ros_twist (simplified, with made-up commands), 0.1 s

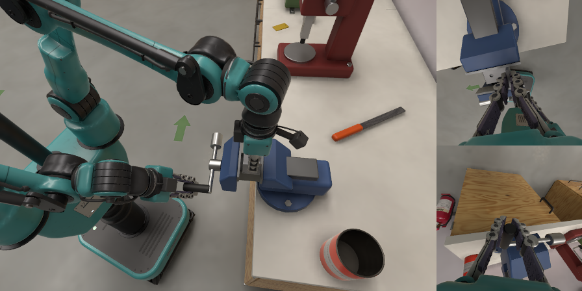R 464 114 66, 30 44 -84, -31 88 35, 20. L 609 200 177, 0 1 -100, 33 -95 -1, 5. Camera 677 -68 687, -28 46 -84, 90 44 -5

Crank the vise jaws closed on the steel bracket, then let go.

right_twist: {linear: {x: -0.026, y: 0.070, z: -0.089}, angular: {x: 0.00, y: 0.00, z: 0.00}}
right_gripper: {position: 0.017}
left_twist: {linear: {x: -0.001, y: 0.002, z: 0.000}, angular: {x: 0.00, y: 0.00, z: 0.00}}
left_gripper: {position: 0.000}
